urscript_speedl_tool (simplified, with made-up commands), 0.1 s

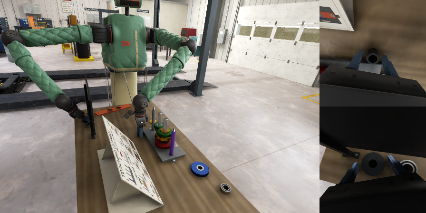R -474 622 1039, 43 79 44, 72 0 -69, 85. L -87 612 890, 0 100 0, -29 0 96, 55. Base. Camera 1395, 3 43 90, 100 -6 0

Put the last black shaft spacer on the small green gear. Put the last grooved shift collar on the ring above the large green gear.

right: speedl(in_tool([0.000, -0.003, 0.001, 0.00, 0.00, 0.00]), a=5)
right: rq_move(139)
left: speedl(in_tool([0.003, 0.001, -0.005, 0.00, 0.00, 0.00]), a=5)
left: rq_move(208)
set_base([0.000, 0.000, 0.00])
